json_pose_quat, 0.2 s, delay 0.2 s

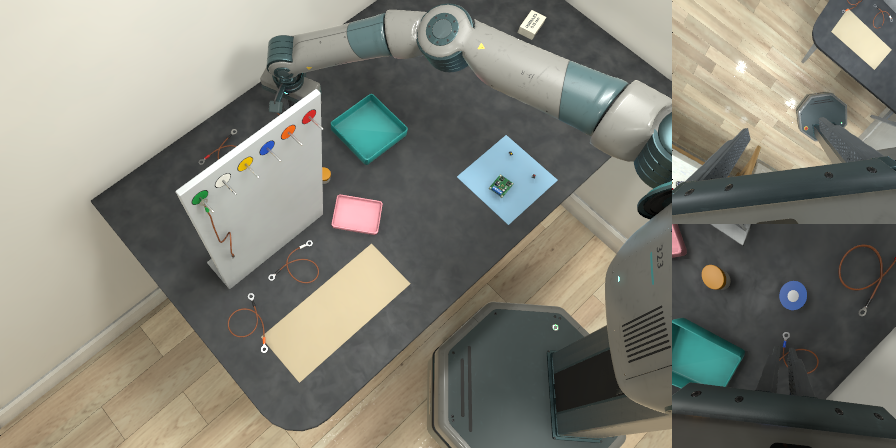R 725 -543 43, -4 -11 -99, 93 -37 0, 15. L 341 395 501, 0 0 -100, 0 -100 0, 128. Base. Camera 587 261 1294, 2 -39 -92, -100 -7 1
{"right": {"position": [0.725, -0.543, 0.043], "rotation": [0.032, 0.827, 0.559, -0.047], "gripper": 0.015}, "left": {"position": [0.341, 0.395, 0.501], "rotation": [0.001, 1.000, 0.000, -0.001], "gripper": 0.128}, "base": [0.000, 0.000, 0.000]}

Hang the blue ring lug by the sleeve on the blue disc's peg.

{"right": {"position": [0.725, -0.541, 0.018], "rotation": [0.031, 0.832, 0.551, -0.047]}, "left": {"position": [0.342, 0.395, 0.501]}}
